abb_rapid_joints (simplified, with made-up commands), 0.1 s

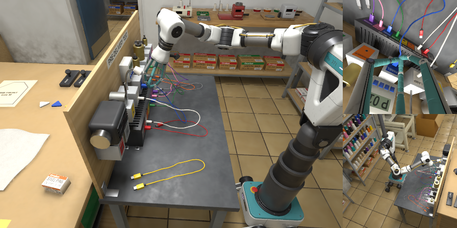R joints 74 39 -52 83 -122 94 123, 703 -212 209, 39 -1 -92, 2 100 0, 3, tips 0 -8 197, 10 -2 202, 5 1 197. Torso joints 353. Base. Camera 561 629 740, 3 -77 -64, -100 -4 1
MoveAbsJ [73.8,39.2,-52.1,82.9,-122.1,94.4,123.0], v10, fine, tool0;
g_MoveTo 2.8;
Set_thumb [0.0,-8.5,197.3];
Set_index [9.6,-2.0,201.9];
Set_middle [5.1,0.8,197.0];
Set_torso [353.2];
Set_base [0.0,0.0,0.0];

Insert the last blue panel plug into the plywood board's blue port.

MoveAbsJ [73.1,40.5,-51.8,85.3,-122.2,93.7,123.6], v100, fine, tool0;
g_MoveTo 30.8;
Set_thumb [0.0,8.6,191.3];
Set_index [-26.5,-15.5,184.5];
Set_middle [22.2,-12.8,186.1];
Set_base [0.1,0.0,0.0];
